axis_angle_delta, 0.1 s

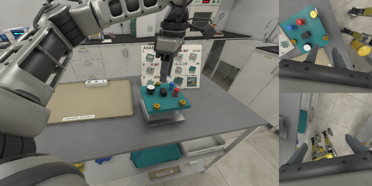R 330 -250 360, 0 0 -100, -29 -96 0, 110. L 433 126 281, 0 0 -100, -100 -3 0, 40. Base. Camera 114 43 455, 68 39 -62, 50 -86 0

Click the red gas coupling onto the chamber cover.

done
